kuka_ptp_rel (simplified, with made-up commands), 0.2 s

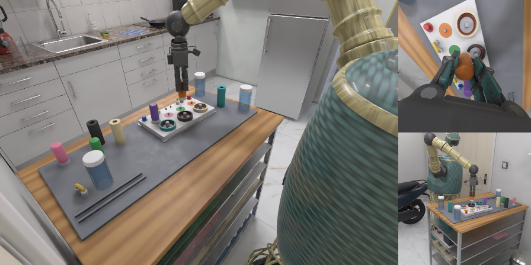R joints 146 29 24 107 -44 -57 -9, 714 -242 173, 0 1 -100, -69 73 0, 31. Torso joints 589. Base. Camera 168 403 546, 47 -65 -60, -82 -57 -2

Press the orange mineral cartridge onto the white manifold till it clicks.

PTP_REL {A1 -0.85, A2 2.77, A3 -2.17, A4 -1.70, A5 -1.67, A6 -0.22, A7 -3.22}
GRIP(23.2)
